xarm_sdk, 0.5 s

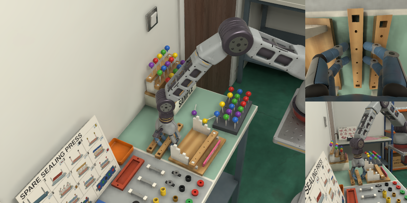R 769 359 19, 1 1 -100, 100 -1 1, 31, tips 19 -23 146, 18 23 146, -18 24 146, -18 -23 146. Base. Camera 158 1352 1350, 41 -61 -68, -86 -51 -7
arm.set_servo_cartesian([769.3, 359.4, 19.3, 179.6, -0.5, 89.7])
arm.set_gripper_position(207)
arm.move_thumb(18.6, -23.5, 146.1)
arm.move_index(18.4, 23.2, 146.3)
arm.move_middle(-18.4, 23.6, 146.1)
arm.move_ring(-18.4, -23.4, 146.0)
base.move(0.0, 0.0, 0.0)

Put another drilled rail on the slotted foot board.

arm.set_servo_cartesian([769.3, 359.4, 18.6, 179.6, -0.5, 89.7])
arm.set_gripper_position(48)
arm.move_thumb(18.6, -10.5, 143.0)
arm.move_index(18.4, 5.8, 141.7)
arm.move_middle(-18.4, 6.7, 141.6)
arm.move_ring(-18.4, -6.9, 141.9)
